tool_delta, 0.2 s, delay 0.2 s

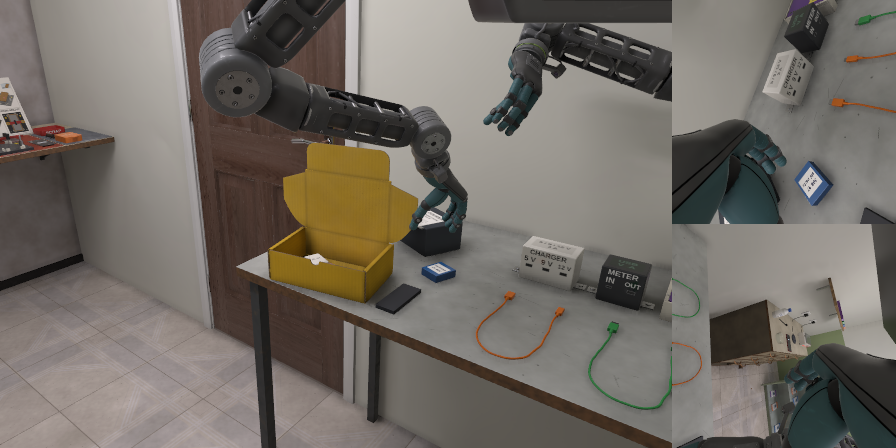R 304 183 957, -58 81 -5, 1 -6 -100, 96, tips 15 -12 123, 21 106 124, 4 106 125, -13 107 122. L 201 394 974, -29 93 22, -90 -19 -40, 80, tips 15 0 124, 21 -94 126, 4 -95 126, -13 -95 122. Base. Camera 539, 0 37 93, 100 0 0

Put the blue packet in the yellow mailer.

R500500500r500500500 L501440535514479479500t500500500i500500500m500500500r500500500 B500500500
